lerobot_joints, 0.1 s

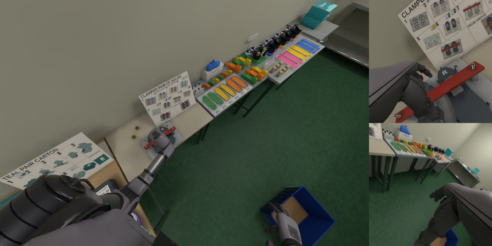R joints -51 58 134 2 -45 57, 296 -373 251, 0 0 -100, 100 0 0, 96, tips 15 -12 123, 26 105 124, 5 106 125, -16 106 122, -40 102 103. L joints -8 -2 88 -39 -69 81, 381 350 91, 3 -1 -100, -34 -94 0, 55, tips 15 1 124, 25 -96 126, 5 -43 74, -11 -40 66, -27 -38 59. Torso joints 657. Base. Head 32 64. Camera 213 33 949, 37 23 -90, 53 -85 0
{"right_j1.pos": -51.1, "right_j2.pos": 58.4, "right_j3.pos": 133.6, "right_j4.pos": 2.3, "right_j5.pos": -44.5, "right_j6.pos": 56.8, "right_grip.pos": 100, "right_thumb_x.pos": 15.0, "right_thumb_y.pos": -12.1, "right_thumb_z.pos": 123.1, "right_index_x.pos": 25.9, "right_index_y.pos": 105.4, "right_index_z.pos": 124.4, "right_middle_x.pos": 5.0, "right_middle_y.pos": 106.3, "right_middle_z.pos": 125.3, "right_ring_x.pos": -16.1, "right_ring_y.pos": 106.2, "right_ring_z.pos": 121.7, "right_little_x.pos": -39.7, "right_little_y.pos": 102.0, "right_little_z.pos": 103.2, "left_j1.pos": -8.2, "left_j2.pos": -2.1, "left_j3.pos": 87.9, "left_j4.pos": -38.9, "left_j5.pos": -68.7, "left_j6.pos": 81.2, "left_grip.pos": 58, "left_thumb_x.pos": 14.9, "left_thumb_y.pos": 0.5, "left_thumb_z.pos": 124.4, "left_index_x.pos": 25.0, "left_index_y.pos": -96.5, "left_index_z.pos": 125.7, "left_middle_x.pos": 5.0, "left_middle_y.pos": -43.2, "left_middle_z.pos": 74.2, "left_ring_x.pos": -11.3, "left_ring_y.pos": -40.1, "left_ring_z.pos": 66.0, "left_little_x.pos": -27.0, "left_little_y.pos": -37.6, "left_little_z.pos": 59.1, "t1.pos": 656.8, "forward.pos": 0.0, "left.pos": 0.0, "turn_left.pos": 0.0, "pan.pos": 31.9, "tilt.pos": 63.9}

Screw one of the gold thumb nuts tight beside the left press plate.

{"right_j1.pos": -50.9, "right_j2.pos": 57.9, "right_j3.pos": 133.7, "right_j4.pos": 2.6, "right_j5.pos": -44.8, "right_j6.pos": 56.0, "right_grip.pos": 100, "right_thumb_x.pos": 15.0, "right_thumb_y.pos": -12.0, "right_thumb_z.pos": 123.1, "right_index_x.pos": 25.9, "right_index_y.pos": 105.4, "right_index_z.pos": 124.4, "right_middle_x.pos": 5.0, "right_middle_y.pos": 106.3, "right_middle_z.pos": 125.3, "right_ring_x.pos": -16.1, "right_ring_y.pos": 106.2, "right_ring_z.pos": 121.8, "right_little_x.pos": -39.7, "right_little_y.pos": 102.0, "right_little_z.pos": 103.2, "left_j1.pos": -8.8, "left_j2.pos": 0.6, "left_j3.pos": 90.7, "left_j4.pos": -35.7, "left_j5.pos": -70.6, "left_j6.pos": 79.7, "left_grip.pos": 44, "left_thumb_x.pos": 14.9, "left_thumb_y.pos": -10.5, "left_thumb_z.pos": 124.4, "left_index_x.pos": 24.0, "left_index_y.pos": -87.0, "left_index_z.pos": 125.7, "left_middle_x.pos": 5.0, "left_middle_y.pos": -43.2, "left_middle_z.pos": 74.1, "left_ring_x.pos": -11.3, "left_ring_y.pos": -40.1, "left_ring_z.pos": 66.1, "left_little_x.pos": -27.4, "left_little_y.pos": -37.8, "left_little_z.pos": 58.4, "t1.pos": 656.7, "forward.pos": 0.0, "left.pos": 0.0, "turn_left.pos": 0.0, "pan.pos": 31.9, "tilt.pos": 63.9}
